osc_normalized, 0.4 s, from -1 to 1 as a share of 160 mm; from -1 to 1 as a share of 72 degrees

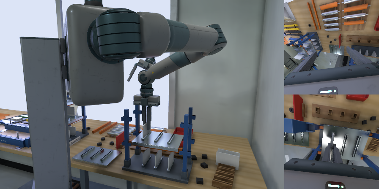R 326 152 1011, 0 0 -100, 71 -70 0, 9. L 415 501 1194, -51 2 -86, 65 -64 -41, 128. Base. Camera -71 -712 1342, 39 91 -17, 92 -40 0

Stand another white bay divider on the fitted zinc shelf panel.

[0.000, 0.003, 0.118, 0.000, 0.000, 0.000, 0.85, 0.000, 0.000, 0.000, 0.000, 0.000, 0.000, -1.00, 0.000, 0.000, 0.000]
